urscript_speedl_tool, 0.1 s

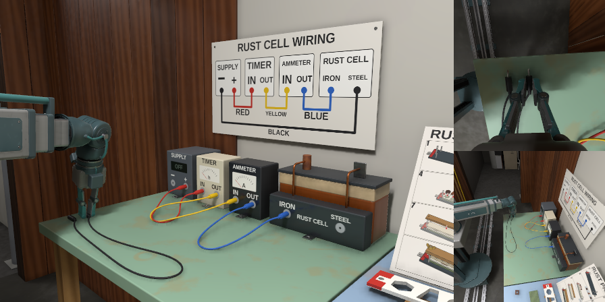R -380 322 959, -19 97 18, 70 0 71, 11. Camera 1141, 0 16 99, 100 0 0

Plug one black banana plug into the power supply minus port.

speedl(in_tool([0.010, 0.015, -0.038, -0.03, 0.00, 0.13]), a=5)
rq_move(254)
